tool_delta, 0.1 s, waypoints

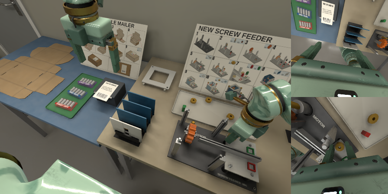R 305 467 215, 0 100 0, 77 0 64, 35. L -138 250 344, 0 100 0, 92 0 -39, 110. Base. Camera 1383, 0 76 65, 100 0 0

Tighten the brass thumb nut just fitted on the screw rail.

R500500499500500401500 L500500500500500500500 B501500500
